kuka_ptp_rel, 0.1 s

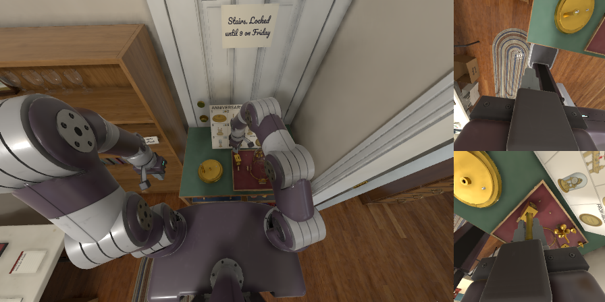R joints -15 49 21 78 -2 31 -40, 506 -91 149, 1 0 -100, 83 -55 1, 17. L joints 20 -5 19 138 2 28 -21, 274 243 324, 1 0 -100, 1 -100 0, 0. Torso joints 916. Base. Camera 18 -26 901, 54 -1 -84, -3 -100 -1

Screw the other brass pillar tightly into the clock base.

R: PTP_REL {A1 -1.43, A2 -0.22, A3 0.18, A4 0.25, A5 -0.07, A6 -0.20, A7 -6.98}
R: GRIP(7.8)
